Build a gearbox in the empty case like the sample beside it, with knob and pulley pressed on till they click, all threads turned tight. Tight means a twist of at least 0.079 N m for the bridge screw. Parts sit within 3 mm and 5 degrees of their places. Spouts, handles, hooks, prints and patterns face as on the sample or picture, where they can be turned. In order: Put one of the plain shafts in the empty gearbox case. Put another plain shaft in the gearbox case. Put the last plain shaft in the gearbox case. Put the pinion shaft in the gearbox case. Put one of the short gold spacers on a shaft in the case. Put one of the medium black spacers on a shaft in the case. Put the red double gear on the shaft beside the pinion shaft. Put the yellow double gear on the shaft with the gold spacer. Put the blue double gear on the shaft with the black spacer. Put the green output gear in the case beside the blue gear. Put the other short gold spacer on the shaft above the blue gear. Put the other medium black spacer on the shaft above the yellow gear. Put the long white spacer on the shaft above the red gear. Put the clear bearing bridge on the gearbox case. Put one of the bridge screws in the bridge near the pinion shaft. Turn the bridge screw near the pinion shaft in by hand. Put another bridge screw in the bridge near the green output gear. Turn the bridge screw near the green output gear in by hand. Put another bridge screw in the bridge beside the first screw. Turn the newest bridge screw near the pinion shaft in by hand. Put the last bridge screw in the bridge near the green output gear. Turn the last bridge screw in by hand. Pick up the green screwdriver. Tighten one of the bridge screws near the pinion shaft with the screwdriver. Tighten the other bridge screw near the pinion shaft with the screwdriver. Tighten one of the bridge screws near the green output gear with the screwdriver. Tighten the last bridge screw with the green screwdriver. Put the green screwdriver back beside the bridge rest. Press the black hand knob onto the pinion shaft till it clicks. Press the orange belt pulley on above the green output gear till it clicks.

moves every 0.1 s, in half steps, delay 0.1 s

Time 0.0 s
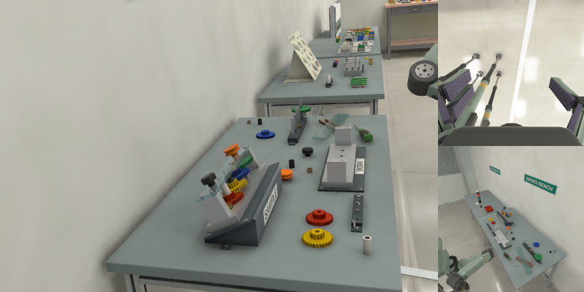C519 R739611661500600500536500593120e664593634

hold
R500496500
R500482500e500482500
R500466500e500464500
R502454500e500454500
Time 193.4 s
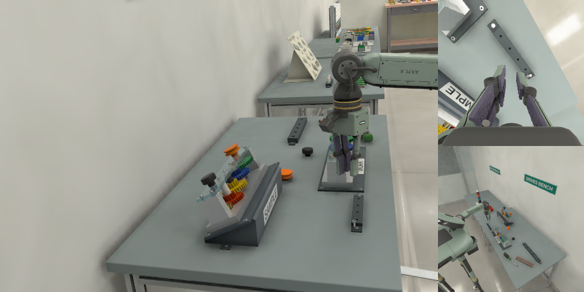C519 R567614506500600500563500423018e655567501

R496518475498418500500e499516494
R496530467500450500500e498526489
R497542459e500530488
R498558455500498500500
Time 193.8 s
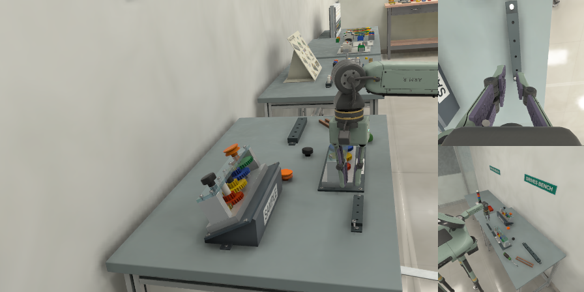C519 R566619500500600500592500460018e655569500

R495568459
R497562471
R497546483
R499524492
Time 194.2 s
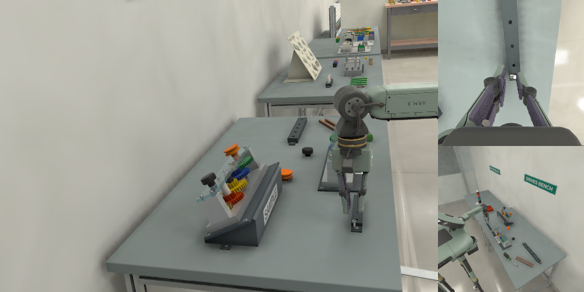C519 R565632492501600501592500460018e655577497

hold
hold
hold
R502508500
R502516500
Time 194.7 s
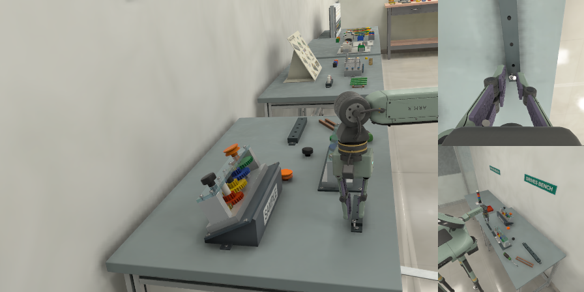C519 R565634491500600500592500460018e655578497

R500520500
R500518500
hold
R500502500
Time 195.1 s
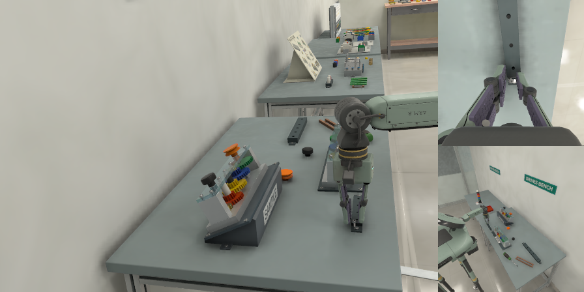C519 R565638492500600500592500460018e655580496

hold
hold
R500500500500500500482
hold
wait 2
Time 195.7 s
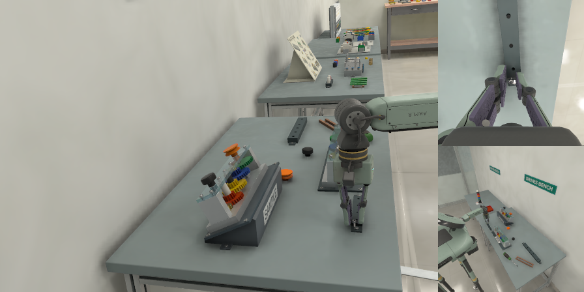C519 R565638492500600500592500460013e655580496

hold
hold
hold
hold
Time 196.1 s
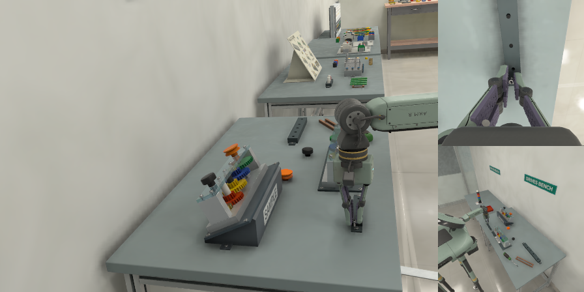C519 R565638492500600500592500460008e655580496

hold
hold
R500480500
R501458504
R504436513
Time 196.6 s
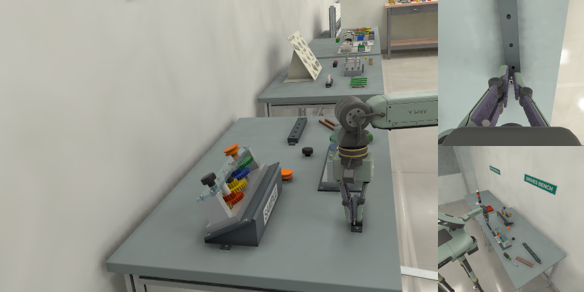C519 R565635492500600500592500460008e655579496

R507424521
R507418530
R508424538500498500500
R513436553
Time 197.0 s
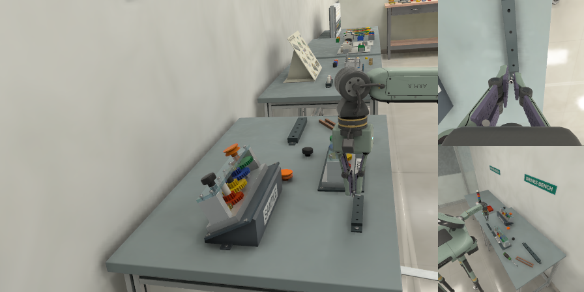C519 R567619497500600500592500460008e656571499

R517450570e508486503
R521464589e505502497
R522478597e504496501
R523488605e501490504
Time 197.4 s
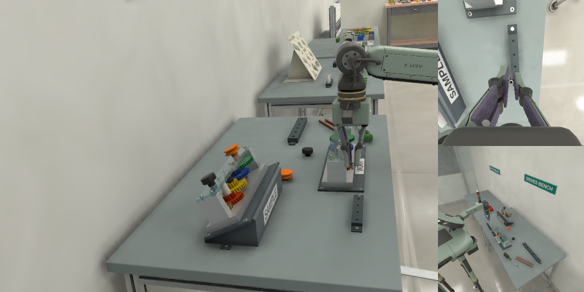C519 R571609513500600499592500461008e658567500

R525496606e490510498
R526500608e484514497
R524500608e483498505
R524500610e480484513
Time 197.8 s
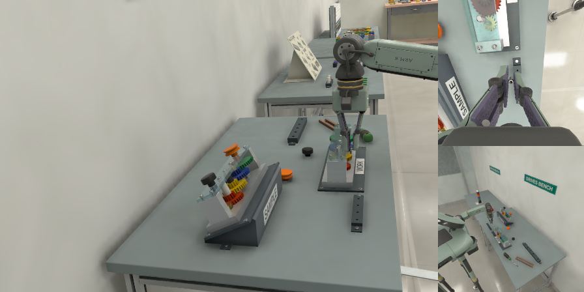C519 R576608536500600499592500461008e657567500

R525500606e477482516
R524502608e471484517
R525502606e453506514
R524500608e446504517
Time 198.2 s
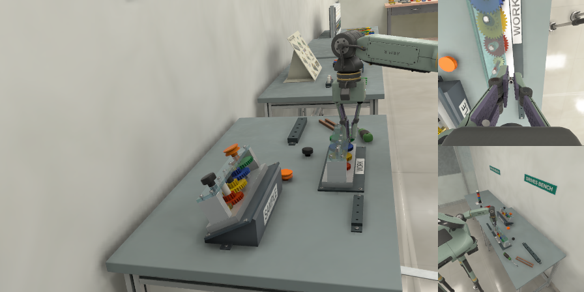C519 R581608559500600499592500461008e652563503

R524500608e445494527
R525500606e436502532
R524500608e433500537
R523500605e429500545
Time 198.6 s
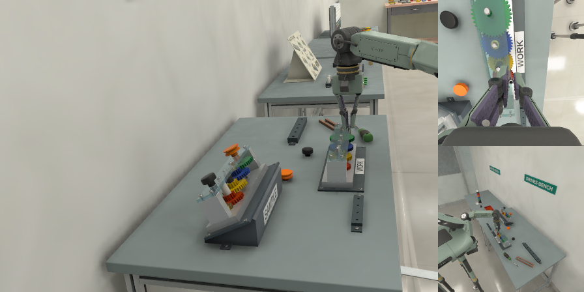C519 R587608583500600499592500461008e639564509

R525500606e427502550
R525500606502498500500e435490558
R525502604e432494566
R524508599e430506567
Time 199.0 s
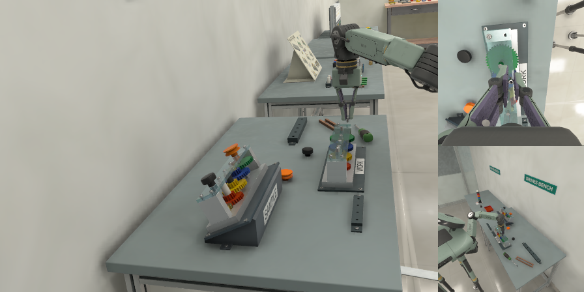C519 R592608606500600500592500462008e624562520

R518518584e445506560
R511528553
R505532521
R500522502
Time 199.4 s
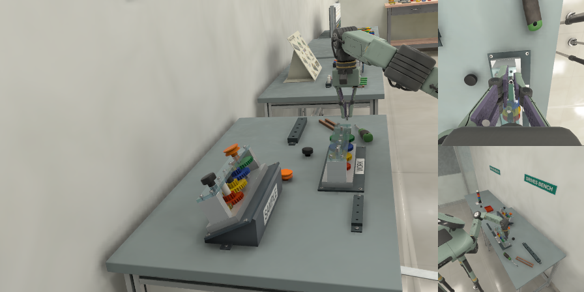C519 R596613621500600500592500462008e612563533

hold
hold
hold
R500502498
R500508500
